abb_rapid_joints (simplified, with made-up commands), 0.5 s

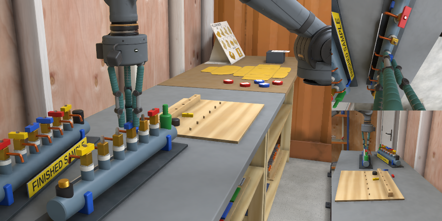R joints -21 -6 44 64 -24 85 36, 611 267 135, 0 0 -100, -55 -84 0, 22. Torso joints 731. Base. Camera 176 1028 397, 39 -88 -27, -92 -40 -2
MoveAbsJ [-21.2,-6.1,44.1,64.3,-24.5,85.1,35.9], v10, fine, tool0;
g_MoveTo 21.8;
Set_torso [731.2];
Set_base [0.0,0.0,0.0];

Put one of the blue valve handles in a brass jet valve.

MoveAbsJ [-21.2,-6.1,44.1,64.0,-24.7,85.7,35.6], v10, fine, tool0;
g_MoveTo 33.0;
